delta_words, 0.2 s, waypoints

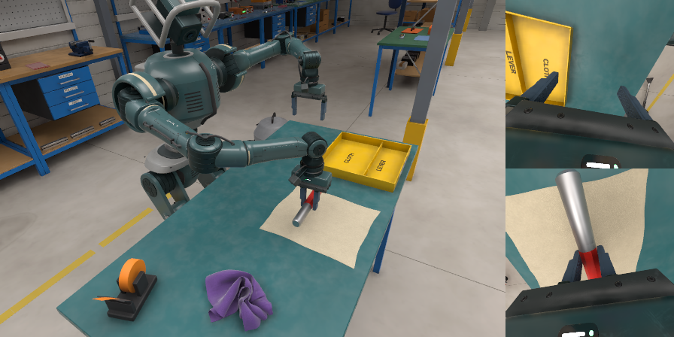R 147 627 777, -1 100 -1, -87 0 50, 28. L 196 493 1172, 1 100 0, -83 1 56, 110. Base. Camera 693, -3 53 85, 100 5 0

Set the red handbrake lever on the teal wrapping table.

R right 19 down 23 away 1 cw 4 close 5 L right 0 B500500500
